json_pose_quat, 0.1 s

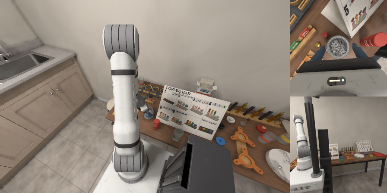R 129 -370 87, -32 -32 -89, -71 70 0, 90. Base. Head -66 47. Camera -44 77 757, 28 -62 -73, -91 -41 0
{"arm": {"position": [0.129, -0.370, 0.087], "rotation": [0.217, 0.376, -0.896, 0.089], "gripper": 0.090}, "base": [0.000, 0.000, 0.000], "head": [-1.149, 0.820]}

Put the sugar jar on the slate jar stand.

{"arm": {"gripper": 0.050}, "head": [-1.148, 0.820]}
